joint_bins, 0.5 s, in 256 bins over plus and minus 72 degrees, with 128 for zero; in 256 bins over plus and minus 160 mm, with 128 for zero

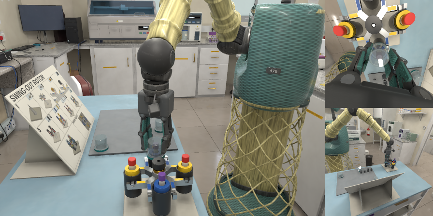R joints 131 6 4 81 -11 -52 -1, 874 -254 147, -2 -2 -100, 11 -99 1, 42. Torso joints 679. Camera 1387 5 475, -84 -40 -37, -43 90 1

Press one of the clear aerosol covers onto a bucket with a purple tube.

130 130 128 132 128 135 127 73 128
